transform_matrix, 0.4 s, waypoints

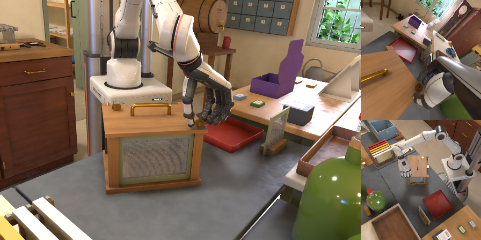R 613 40 950, -1 1 -100, -19 98 1, 42, tips 21 35 176, 30 98 178, 5 98 177, -18 99 173, -39 102 155. Base. Camera 1295 -445 1282, -79 48 -38, 49 87 8
matrix: -0.981 -0.191 -0.011 0.613 -0.191 0.981 0.005 0.040 0.010 0.007 -1.000 0.950; gripper: 0.042; thumb: 0.021 0.035 0.176; index: 0.030 0.098 0.178; middle: 0.005 0.098 0.177; ring: -0.018 0.099 0.173; little: -0.039 0.102 0.155
base: 0.000 0.000 0.000

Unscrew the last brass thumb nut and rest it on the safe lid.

matrix: -0.803 0.596 -0.001 0.611 0.596 0.803 0.006 0.041 0.005 0.004 -1.000 0.953; thumb: 0.021 0.034 0.177; index: 0.030 0.098 0.177
